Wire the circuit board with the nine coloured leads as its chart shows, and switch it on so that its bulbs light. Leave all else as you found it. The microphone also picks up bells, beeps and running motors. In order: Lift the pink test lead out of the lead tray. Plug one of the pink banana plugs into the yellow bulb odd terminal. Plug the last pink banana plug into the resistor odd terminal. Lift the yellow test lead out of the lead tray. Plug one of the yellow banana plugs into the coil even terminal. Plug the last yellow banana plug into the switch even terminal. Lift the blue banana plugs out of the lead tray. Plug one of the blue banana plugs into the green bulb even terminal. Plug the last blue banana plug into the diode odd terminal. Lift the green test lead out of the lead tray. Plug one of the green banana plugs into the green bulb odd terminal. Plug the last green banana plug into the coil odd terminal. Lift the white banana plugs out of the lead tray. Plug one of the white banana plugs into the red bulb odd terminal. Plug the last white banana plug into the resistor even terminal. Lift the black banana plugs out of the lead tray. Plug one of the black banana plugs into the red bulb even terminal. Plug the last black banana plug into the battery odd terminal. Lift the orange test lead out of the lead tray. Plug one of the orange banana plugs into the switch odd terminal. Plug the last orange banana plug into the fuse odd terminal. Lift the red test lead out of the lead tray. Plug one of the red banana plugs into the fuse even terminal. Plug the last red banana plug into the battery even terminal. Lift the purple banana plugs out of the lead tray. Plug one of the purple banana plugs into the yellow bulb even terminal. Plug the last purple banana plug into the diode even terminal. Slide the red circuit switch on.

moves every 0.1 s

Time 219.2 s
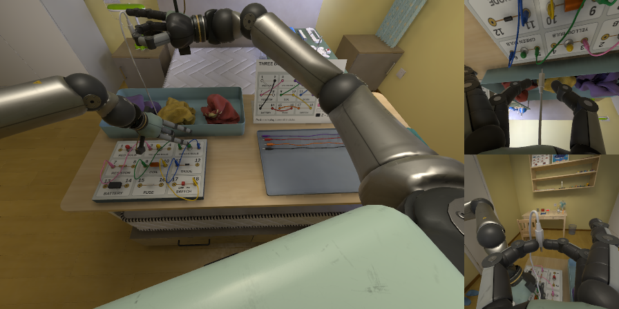C554 R438549375403500476476500597005t500487629i523582643m500509630r477592638e564567338 L435626365511587549404498526032t500525645i523397629m500476647r477397629e378543277 E481554

hold
hold
L501501502500499499500t500496500m500504500
L501502504t500494500m500505500
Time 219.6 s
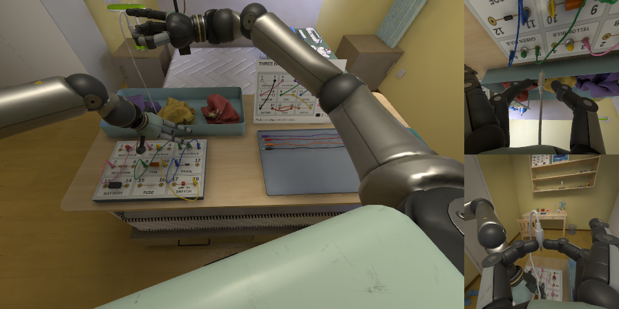C554 R438549375403500476476500597005t500487629i523582643m500509630r477592638e564567338 L435627366511587549403498526029t500524645i523397629m500477647r477397629e379544277 E481554

L501501504499500499500m500505500
L501499502t500495500m500505500
Lt500495500m500505500
Lt500495500m500505500
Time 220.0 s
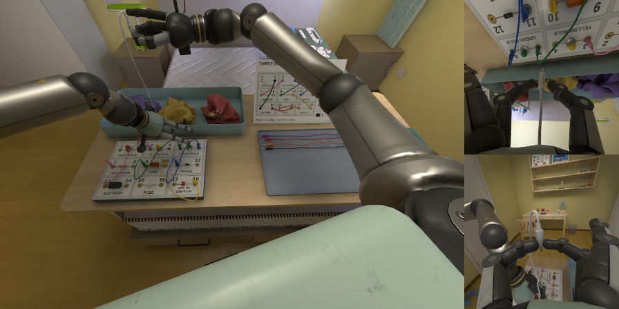C554 R438549375403500476476500597005t500487629i523582643m500509630r477592638e564567338 L436627367512587548403499526017t500518645i523397629m500483647r477397629e379544278 E481554

Lt500495500m500505500
L500499499t500495500m500505500
Lt500495500m500506500
Lt500495500m500506500
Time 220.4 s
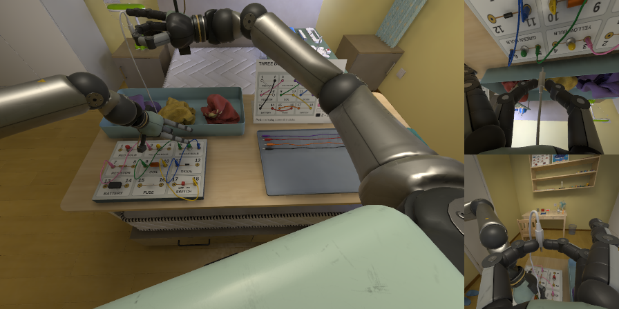C554 R438549375403500476476500597005t500487629i523582643m500509630r477592638e564567338 L436627367512587548403499526008t500514645i523397629m500488647r477397629e379544278 E481554

Lt500495498m500507497
Lt500487493i500503503m500521489r500503503
Lt500479488i500506505m500532480r500506505
Lt500477487i500507506m500534478r500508506
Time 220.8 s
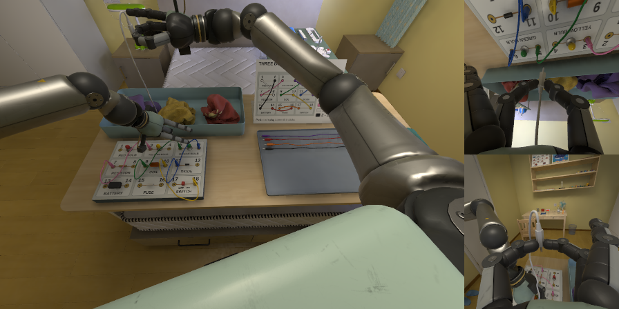C554 R438549375403500476476500597005t500487629i523582643m500509630r477592638e564567338 L436627367512587548403499526004t500512644i523400631m500489647r477400631e379544278 E481554

Li500506505m500534478r500506505
R500500498 L499499499i500506505r500506505
R498506499 L491500499i500507505r500507505
R496515499 L480502500500502499500r500506504
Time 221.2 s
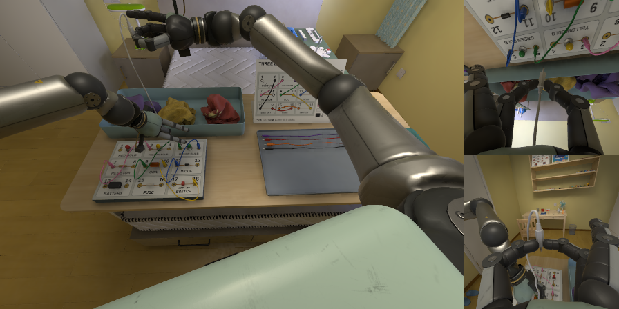C554 R437551375403500476476500597005t500487629i523582643m500509630r477592638e564567338 L433627367512587548403499526004t500511644i523409638m500489646r477409639e378544277 E481554

R491531500 L461504502500505498500
R486544501 L446505502500508498500i500504502r500504502e481504478
R484550501 L439506502500508498500i500504502r500504503e483503479
R485551501 L439506503500508497500i500504502r500505503e487505484
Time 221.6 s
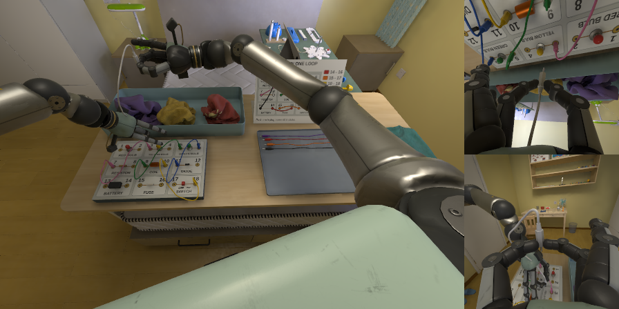C554 R432570376403500476476500597005t500487629i523582643m500509630r477592638e560574337 L411630369520587546407503536004t500511644i523414641m500489646r477413642e372546269 E481554

R487551501 L439506503501508497500i500505503r500503502e492505489
R487551502 L436506503501508498500t500479489i500505503r500499499
R486551502 L438506503501508498500r500499499
R487547501 L444508503500508498500
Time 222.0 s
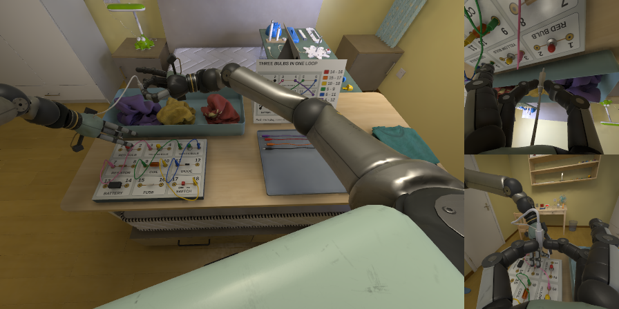C554 R426590377403500476476500597005t500487629i523582643m500509630r477592638e552581335 L387632371528585544411506546004t500511644i523418644m500489646r477415642e369548265 E481554

R491537500 L457516501500506499500i500501500r500502501
R495522500 L472522501501504499500r500503502
R499509499 L486529499
R501502498 L497529499i500502501r500502501
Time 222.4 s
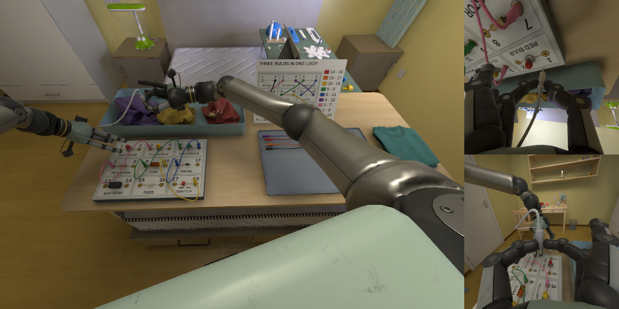C554 R423601377403500476476500597005t500487629i523582643m500509630r477592638e546584333 L373644372533584542415508552004t500511644i523419644m500489646r477418644e373554270 E481554

L501522499t500478488i500503501r500500499
L502512499
L502504499r500501500
Lr500504502
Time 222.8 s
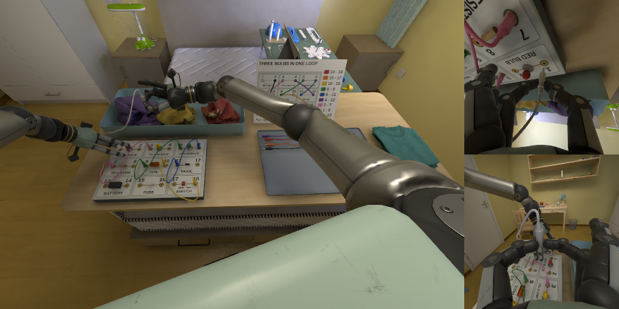C554 R423601377403500476476500597005t500487629i523582643m500509630r477592638e546584333 L373649372533584542415507552004t500511644i523423645m500489646r477418643e374558272 E481554

hold
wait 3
L502498499
hold
hold
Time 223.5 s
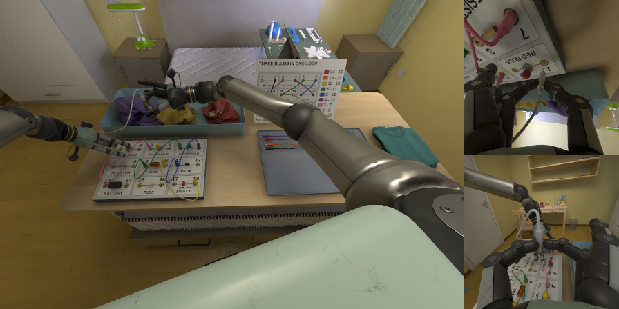C554 R423601377403500476476500597005t500487629i523582643m500509630r477592638e546584333 L373649372533584542415507552004t500511644i523423645m500489646r477422645e374558272 E481554

hold
L502503499498500499500
L502507499497501499500
L503507500
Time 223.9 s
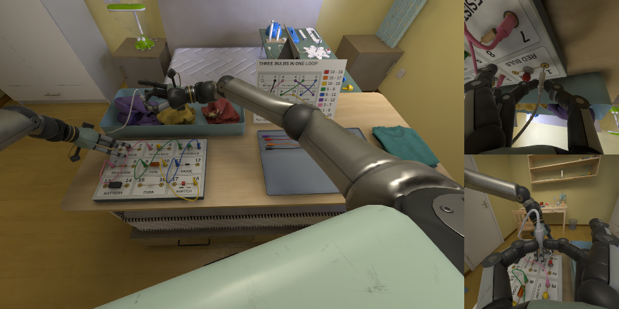C554 R423601377403500476476500597005t500487629i523582643m500509630r477592638e546584334 L373651372534585540415510552004t500511644i523423645m500489646r477422645e377560274 E481554

L502505501499500500500
L503503502
L503503501
L503504500
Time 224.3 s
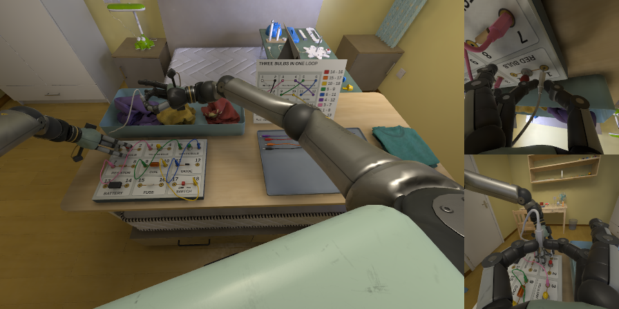C554 R423601377403500476476500597005t500487629i523582643m500509630r477592638e546584333 L374653373534585539415510552004t500511644i523423645m500489646r477422645e379561277 E481554

L502505498
hold
L501502497
hold
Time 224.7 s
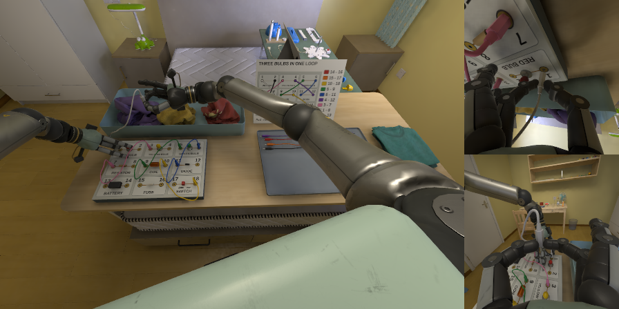C554 R423601377403500476476500597005t500487629i523582643m500509630r477592638e546584334 L374654373534585539415510552004t500511644i523423645m500489646r477422645e379562277 E481554

hold
L501504498
L501507497
L501509496
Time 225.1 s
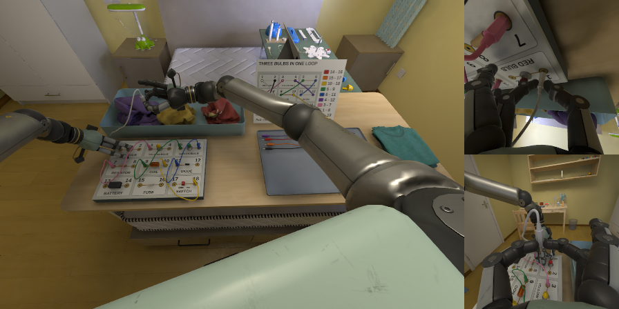C554 R423601377403500476476500597005t500487629i523582643m500509630r477592638e545584334 L374655374534585540415510552004t500511644i523423645m500489646r477422645e380563277 E481554

L501509496
L501512496
L501513496
L501512496
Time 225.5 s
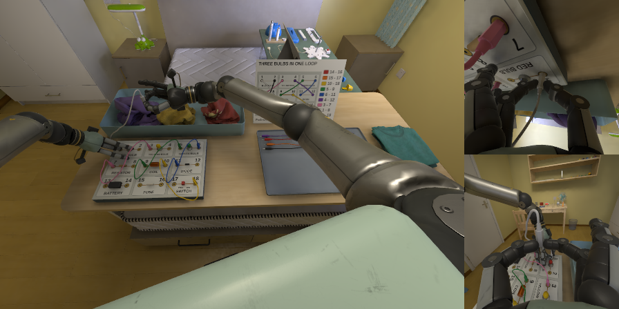C554 R423601377403500476476500597005t500487629i523582643m500509630r477592638e545584334 L373657374534585540415510552003t500510643i523423645m500489646r477422645e380565278 E481554

hold
hold
L502502497
L502497497
L502496498
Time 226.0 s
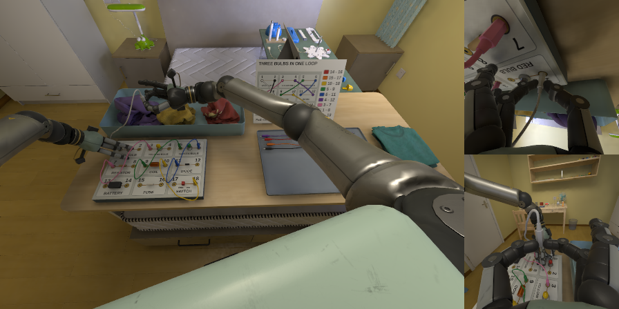C554 R423601377403500476476500597005t500487629i523582643m500509630r477592638e545584334 L373656374534585540415510552004t500510643i523423645m500489646r477422645e380564278 E481554

hold
hold
hold
hold
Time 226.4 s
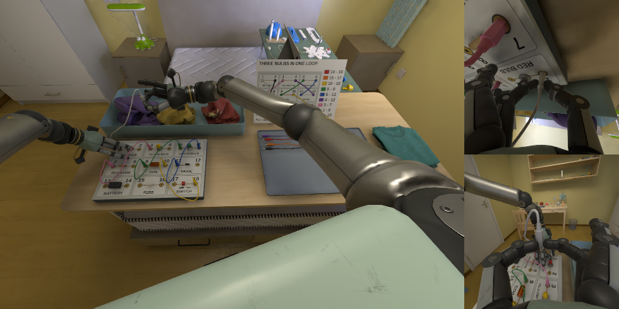C554 R423601377403500476476500597005t500487629i523582643m500509630r477592638e546584333 L374656373534585539415510552004t500511644i523423645m500489646r477422645e380564277 E481554

hold
hold
L502496497
hold
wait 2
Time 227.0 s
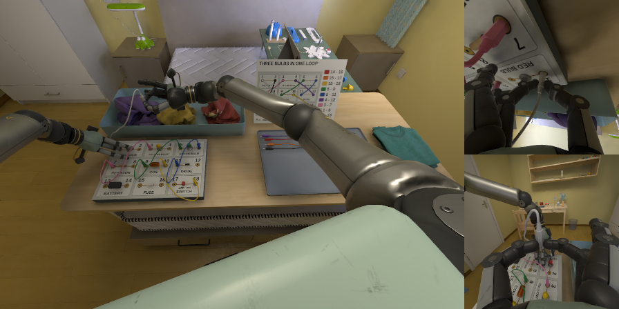C554 R423601377403500476476500597005t500487629i523582643m500509630r477592638e546584333 L374656373534585539415510552004t500511644i523423645m500489646r477422645e380563277 E481554

Lt500496497i500504501m500515492r500503501
Lt500511499m500494499
Lt500509498i500504501
Lt500508497i500504501m500494499r500503500
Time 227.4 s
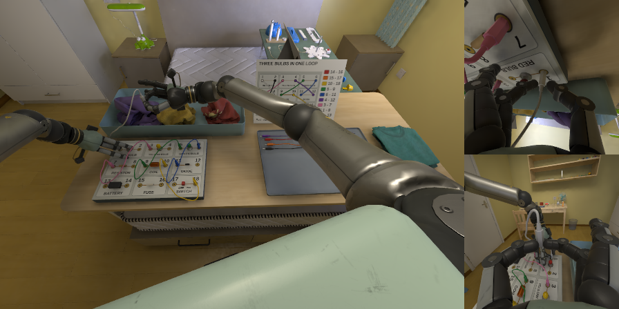C554 R423601377403500476476500597005t500487629i523582643m500509630r477592638e546584333 L374655373534585539415510552015t500518643i523427646m500485645r477425646e379563277 E481554

Lt500506500m500492500
Lt500503502i500502500m500493501r500503500
Lt500501503m500496502r500503500
Lt500499502
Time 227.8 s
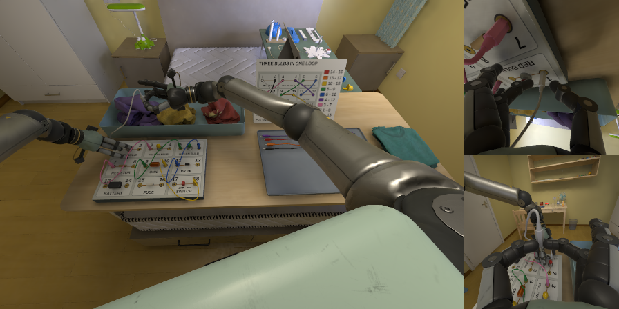C554 R423601377403500476476500597005t500487629i523582643m500509630r477592638e546584333 L374656373534585539415510552026t500522644i523430647m500479646r477429646e380563277 E481554

hold
hold
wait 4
L502500499
hold
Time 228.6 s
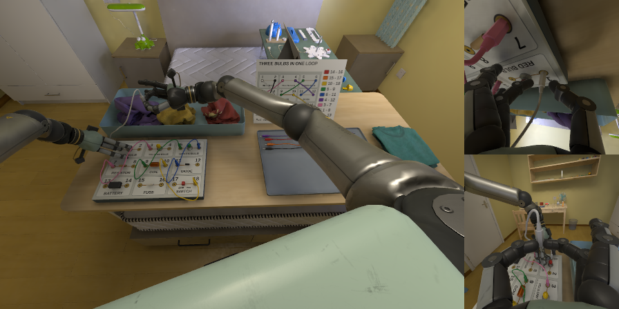C554 R423601377403500476476500597005t500487629i523582643m500509630r477592638e546584333 L374656373534585539415510552024t500521645i523430646m500479647r477430646e380563277 E481554

hold
hold
L500496498
L499492499
L498485498
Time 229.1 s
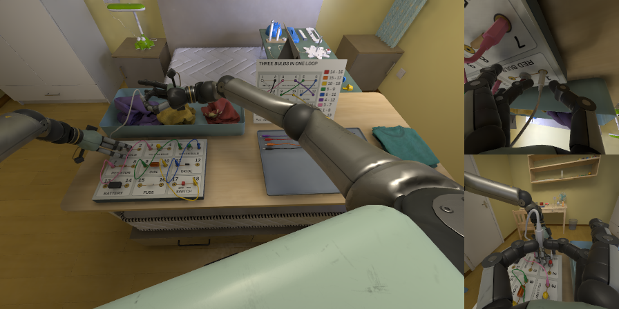C554 R423601377403500476476500597005t500487629i523582643m500509630r477592638e546584333 L374655373534585539415510552024t500521645i523430646m500479647r477430646e380563277 E481554

L497480495
L495477492
L495479490
L497483492
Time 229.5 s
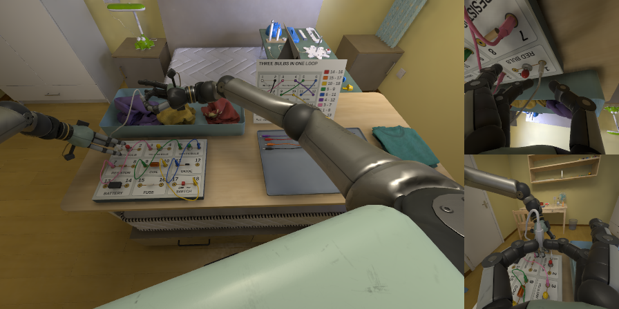C554 R423601377403500476476500597005t500487629i523582643m500509630r477592638e546584333 L371646371534585539415510552024t500521645i523430646m500479647r477430646e375557273 E481554

L499488493
L501493496500500500500
hold
hold
hold
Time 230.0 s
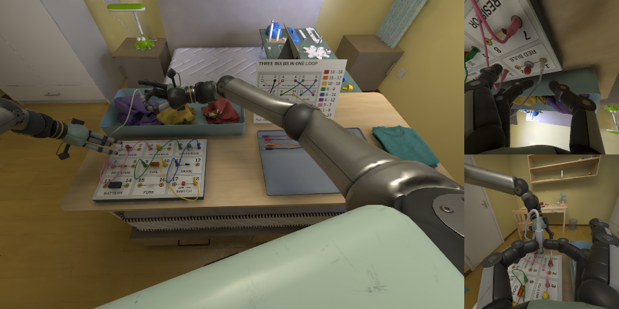C554 R423601377403500476476500597005t500487629i523582643m500509630r477592638e546584333 L370644369534585539415510552024t500521645i523430646m500479647r477430646e373555271 E481554

L499493493
L496486485
L488475473
L483466463500501500500
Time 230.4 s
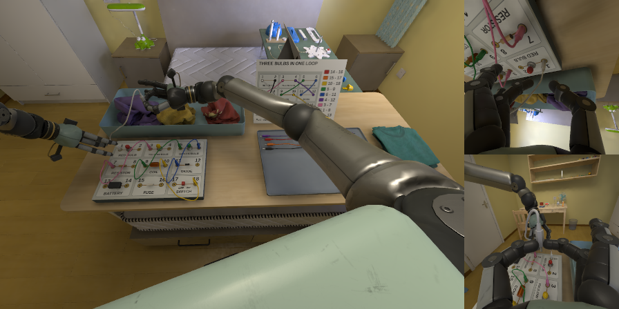C554 R423601377403500476476500597005t500487629i523582643m500509630r477592638e546584333 L367638363534585539415510552024t500521645i523430646m500479647r477430646e368551264 E481554

L486461460500504501500e483474467
R501499498 L496461462500508501500e486473470
R499499492 L515460467500517502500
R495499484 L532458470500526504500
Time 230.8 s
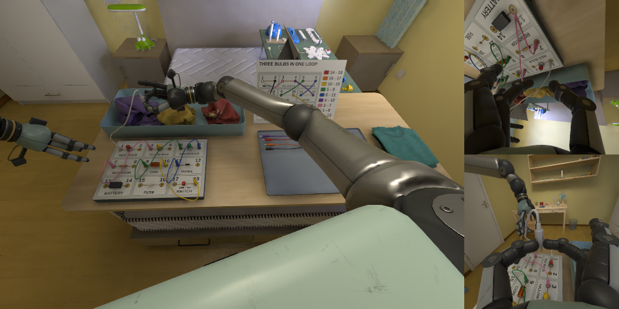C554 R423602376403500476476500597005t500487629i523582643m500509630r477592638e546584334 L366622348537586536422507563024t500521645i523430646m500479647r477430646e362540250 E481554

R491500473 L541459472501530504500
R487498464e507514495 L543460473501530503500
R484499458 L543461473502530502500
R482499455 L541462474502530501500
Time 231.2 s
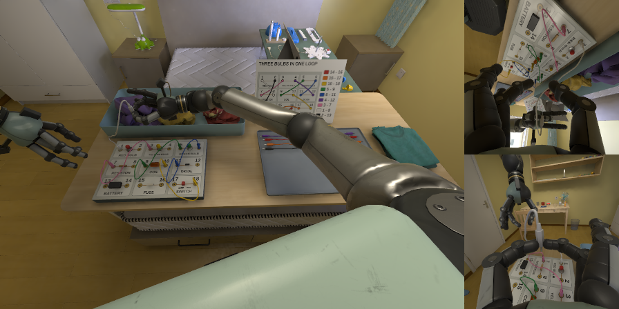C554 R416602362403500476476500597005t500487629i523582643m500509630r477592638e549590331 L382605336544587521456501590024t500521645i523430646m500479647r477430646e362529245 E481554

R481499454499500500500 L532470480502524500500
R480499452 L522481488501515499500
R481499454 L511491494500507499500
R483499458e493510493
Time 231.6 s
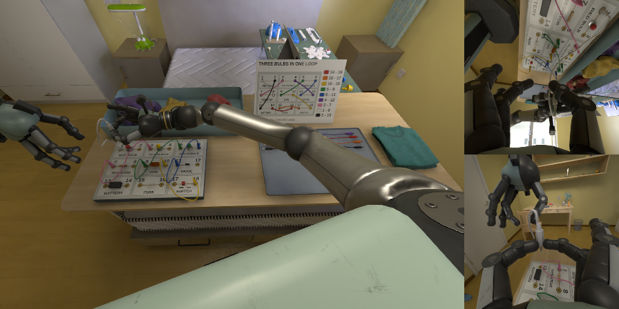C554 R408601344403500476476501597005t500487629i523582643m500509630r477592638e548598327 L391597330548587512478499598024t500521645i523430646m500479647r477430646e363523244 E481554

R488499468 L502499499
R493499480
R498498491
hold
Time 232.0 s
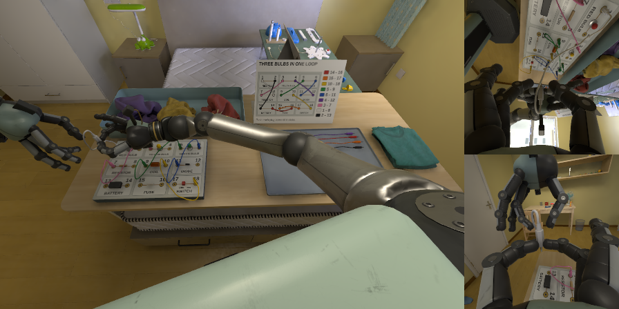C554 R403602333403500476476501597005t500487629i523582643m500509630r477592638e547600325 L392597330549587511479500598024t500521645i523430646m500479647r477430646e364523245 E481554

R502499499
hold
hold
hold
L504497498500495500500t500503501i500472486m500499500r500471486
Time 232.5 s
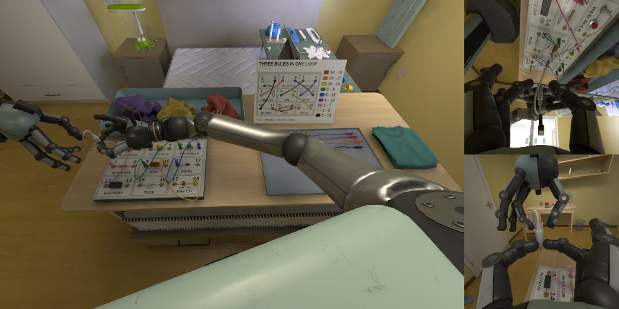C554 R403602333403500476476501597005t500487629i523582643m500509630r477592638e547600325 L392597330549587511479500598024t500521645i523430646m500479647r477430646e364523245 E481554

L508495497500488501500i500468483r500468483
L512493494499480501500t500502500i500476487r500476487e491507477
L515492494500474500500i500489492r500490492e491508473
L518492497500473499500
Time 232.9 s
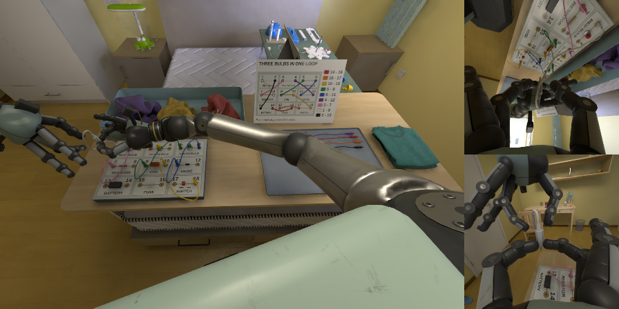C554 R403601333403500476476501597005t500487629i523582643m500509630r477592638e547600325 L397594328542587525449500586027t500523645i523398630m500478647r477399631e360526235 E481554

L519495501500476499500
L516497504501483499500
L512499505501490499500
hold
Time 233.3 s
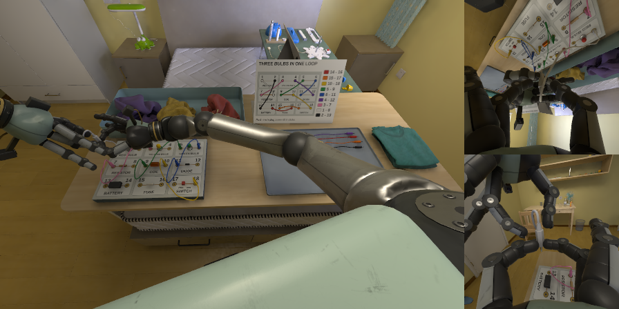C554 R403601333403500476476501597005t500487629i523582643m500509630r477592638e547600325 L402593330536586535431500572027t500523645i523398630m500478647r477398629e358529231 E481554

L503499500
L502499499500500500500
hold
Lt500499500m500502500
L504501502t500495500m500506500
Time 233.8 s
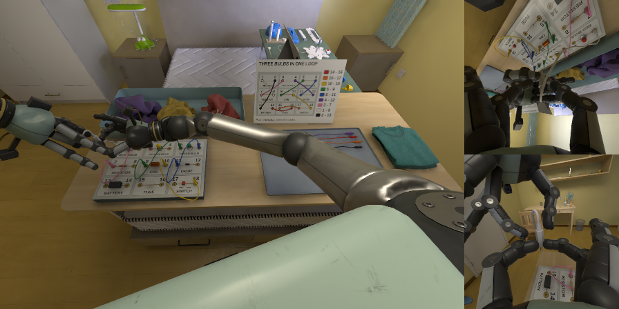C554 R403601333403500476476501597005t500487629i523582643m500509630r477592638e547600325 L402593330537586535431500572027t500523645i523398630m500478647r477398629e358529231 E481554

L507502504
L507501504500499501500m500506500
L505500502t500495500m500505500
Lm500505500
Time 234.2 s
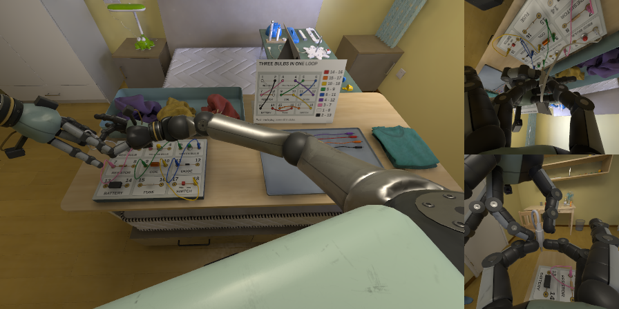C554 R403601333403500476476501597005t500487629i523582643m500510630r477592638e547600325 L404594332536587535430500572015t500518645i523398630m500485647r477398629e359528233 E481554

Lt500496500m500505500
Lt500495500m500506500
Lm500506500
Lt500501500m500503500
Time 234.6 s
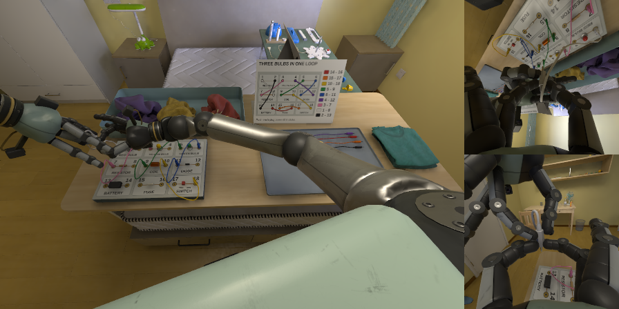C554 R403601333403500476476501597005t500487629i523582643m500509630r477592638e547600325 L404594332536587535430500572008t500515645i523398630m500489647r477398629e359528233 E481554

Lt500492496i500501500m500514493r500502502
Lt500483492i500503503m500526485r500505504
Lt500476488i500506505m500534478r500506505
Lt500482492i500507505m500526486r500506505
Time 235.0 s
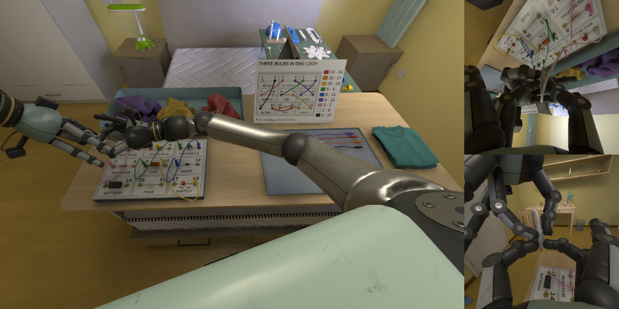C554 R403601333403500476476501597005t500487629i523582643m500510630r477592638e547600325 L404594332536587535430500572004t500513644i523402634m500491646r477402633e359528233 E481554

Lt500489496i500507505m500517492r500506505
L501500500t500491496i500507505m500515493r500507505
Li500507504r500507504
Lt500489495i500506504m500518491r500507504
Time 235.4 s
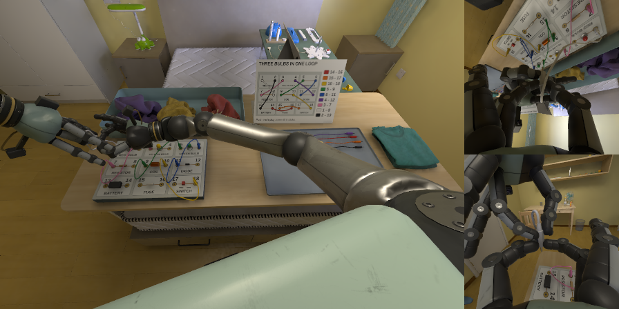C554 R403601333403500476476501597005t500487629i523582643m500510630r477592638e547600325 L404594332536587535430500572005t500513644i523410639m500490646r477408638e359528233 E481554

Lt500487494m500521489r500507504
Lt500485493i500504502m500524487r500507504
Lt500483491i500502501m500527484r500507504
Rt500501500m500497499 Lt500479489m500532480r500507503
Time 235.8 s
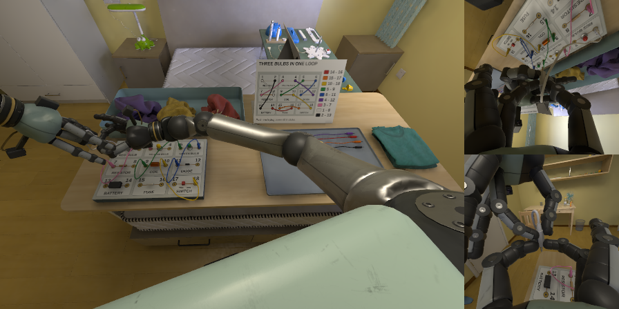C554 R403601333403500476476501597005t500487629i523582643m500510630r477592638e547600325 L404594332536587535430500572004t500513644i523417643m500491646r477418643e359528233 E481554

Rt500501500m500499500 Li500502501m500533479
Rt500499500m500501500 Lt500481491m500530482
Lt500487494i500503501m500522488r500502501
Rt500498500m500501500 Lt500491497i500503501m500516493
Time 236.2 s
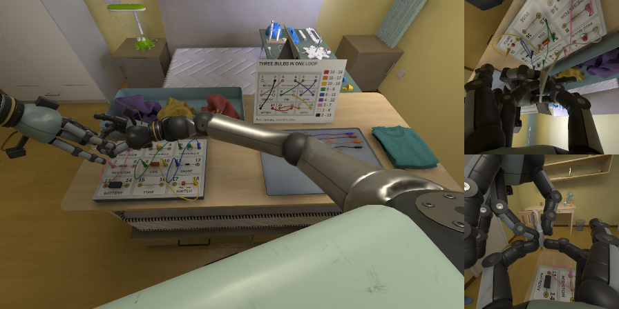C554 R403601333403500476476501597006t500486629i523582643m500511631r477592638e547600325 L404594332536587535430500572004t500513644i523419644m500491646r477423645e359528233 E481554

Rt500498500m500502500
Rt500494500i500501499m500505499r500501499 Lt500491496i500503501
Rt500493500i500511494m500506500r500506496 Lr500499500
Rt500493500i500514492r500508494
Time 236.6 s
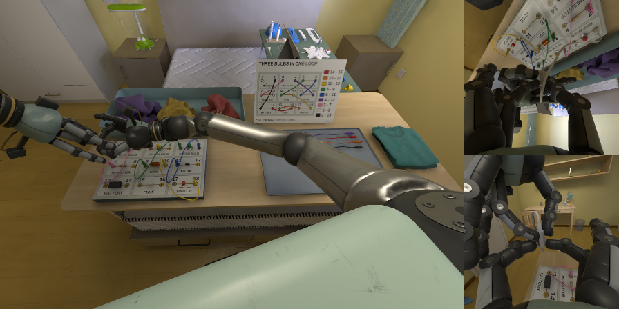C554 R403601333403500476476501597012t500483629i523582643m500513630r477592638e547600325 L404594332536587535430500572005t500514644i523422645m500491646r477424645e359528233 E481554

Rt500498500i500513491r500508493
Rt500501500r500506495
Ri500505496
R504499500i500505496r500503498
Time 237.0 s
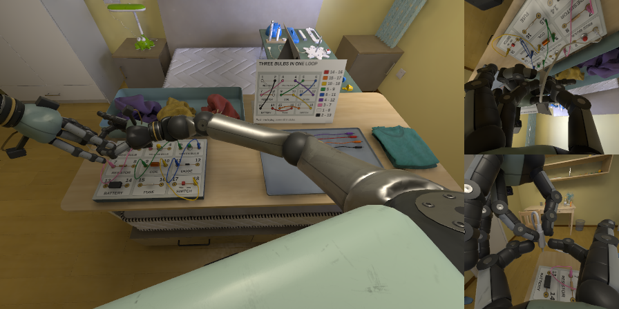C554 R403601333403500476476501597019t500480629i523594636m500517631r477602630e547600325 L404595332536587535430500572005t500513644i523423645m500490646r477422645e359528233 E481554

R510500501i500505496
R519501504501500500500i500504496
R529502507503499499500i500504496r500501499
R538501512510499498500r500502498
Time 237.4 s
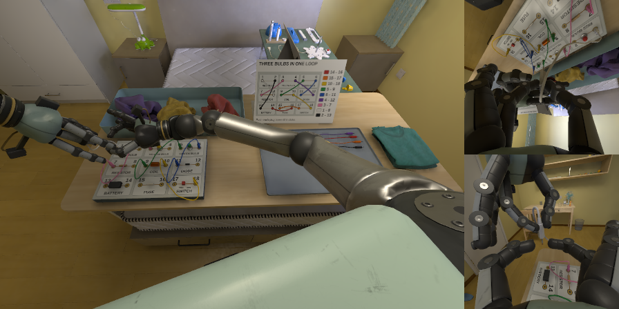C554 R410602335403501476476499597018t500481629i523600631m500517631r477601631e554600325 L404594332536587535430500572005t500513644i523423645m500490646r477422645e359528234 E481554

R543500516520499496500
R546499518528497494500e537465516 L500503501500499500500
R548499520533495493500e537457516 L497510505500498500500
R548499522534493492500e534455513 L494522512500495500500
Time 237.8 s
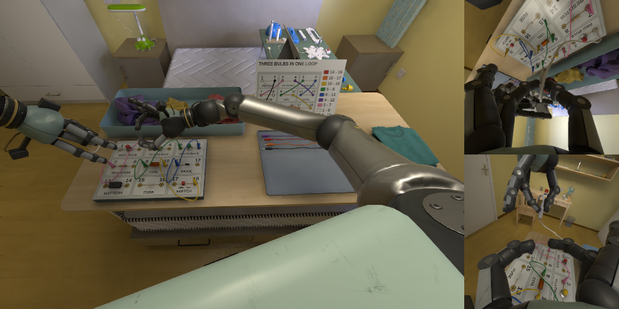C554 R430603343405518476471465589018t500481629i523602629m500517631r477601631e570587331 L403597333535587535429500571005t500513644i523423645m500490646r477422645e358529234 E481554

R548499522535492492500 L490535519500492500500
R549498523535489491500 L487545524500490500500t500489495m500518491
R549498522534487491500 L486549526501488500500
R549498522533485491500 L487549524501489500500t500487494m500521489e504517524
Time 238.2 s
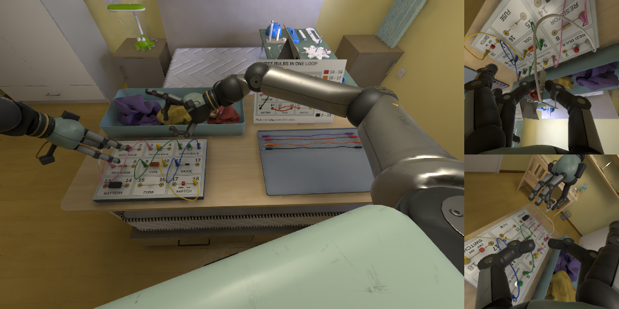C554 R448603351411539477455434561018t500481629i523602629m500517631r477601631e583569333 L399612342531587539422501562005t500513644i523423645m500490646r477422645e359535242 E481554

R548499521532484491500 L489548518501491500500t500485493m500524487e504518521
R548500521531482490500 L493546512501494500500t500483492m500528484e503520517
R548503520530480490500 L497546505t500481490m500530481e504521516
R547507517529478490500 L499542501t500479489m500533479e502519511
